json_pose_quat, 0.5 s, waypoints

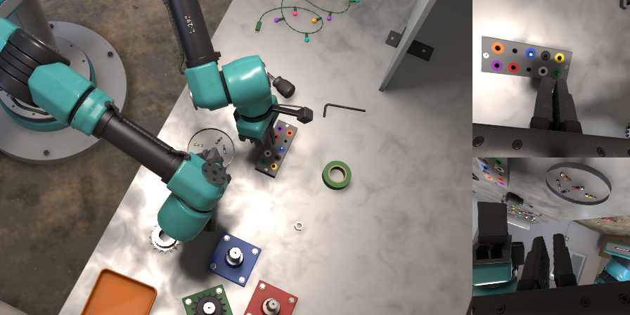R 793 -117 113, -26 76 -59, -67 -58 -46, 10. L 850 -6 81, 36 -8 -93, 20 -97 15, 4. Camera 1060 -487 1371, -17 30 -94, 80 59 4
{"right": {"position": [0.793, -0.117, 0.113], "rotation": [0.361, -0.847, 0.282, 0.271], "gripper": 0.010}, "left": {"position": [0.850, -0.006, 0.081], "rotation": [0.059, 0.976, 0.111, 0.179], "gripper": 0.004}}

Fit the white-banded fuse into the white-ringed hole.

{"right": {"position": [0.792, -0.130, 0.117], "rotation": [0.362, -0.879, 0.201, 0.237]}, "left": {"position": [0.871, -0.002, 0.051], "rotation": [-0.018, 0.979, 0.097, 0.178], "gripper": 0.000}}
